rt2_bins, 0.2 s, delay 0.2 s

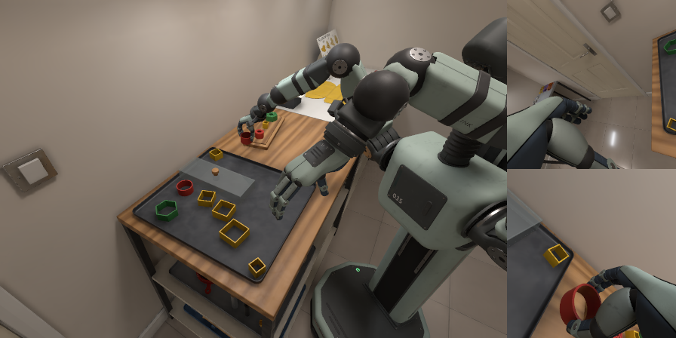R 409 -572 974, 0 0 -100, 42 -91 1, 46, tips 12 10 105, 20 69 106, 5 69 105, -8 36 47. L 519 40 1224, 0 0 -100, -100 0 0, 81, tips 13 10 103, 18 -89 104, 3 -89 105, -11 -90 102. Base. Camera 706 310 1547, -27 -73 -63, -94 35 0

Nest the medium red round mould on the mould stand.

0 104 101 126 127 127 114 155 128 128 128 128 128 128 128 128 128 128 128 128 128 128 128 128 128 128 0 128 128 128 128 128 128 128 128 128 128 128 128 128 128 128
